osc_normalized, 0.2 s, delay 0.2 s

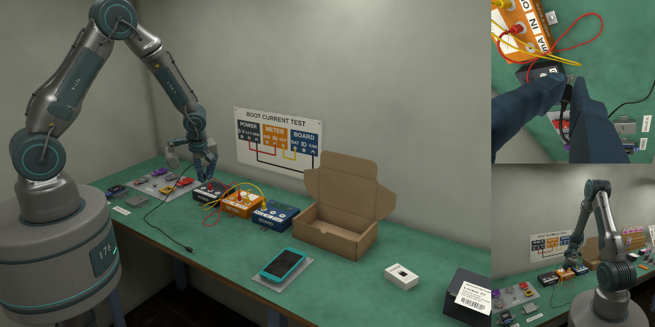R 377 361 1018, -4 24 -97, -90 -43 -7, 10. Base. Camera 710 -890 1606, -13 91 -39, 99 11 -6

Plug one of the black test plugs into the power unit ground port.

[0.068, 0.209, -0.150, 0.163, 0.112, -0.110, 1.00, 0.000, 0.000, 0.000]
